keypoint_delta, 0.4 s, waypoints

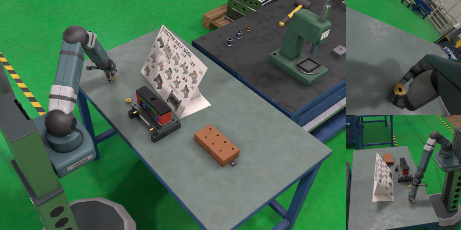R -344 1393 1609, 0 100 0, 19 0 98, 14, tips 15 26 124, 16 67 126, 6 43 74. Base. Camera 1411, 0 72 69, 100 1 0

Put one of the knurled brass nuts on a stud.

R500488500503500513498500486t501511497i501489497m500500495 B500500500
